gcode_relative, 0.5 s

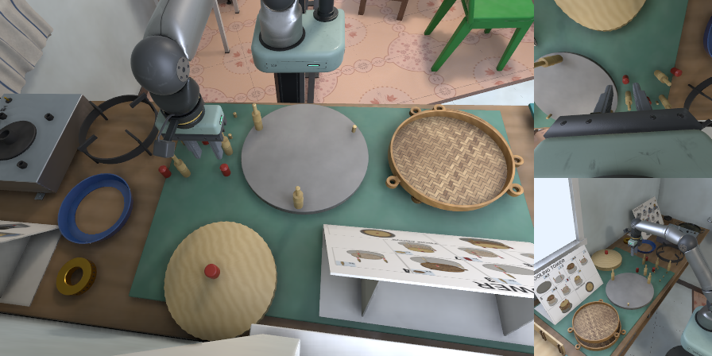R 651 -89 174, 0 0 -100, 0 -100 0, 36. Camera 954 124 668, -45 -15 -88, -11 99 -11

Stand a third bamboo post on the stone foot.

G91 G1 X-25.5 Y-100.7 Z-26.6
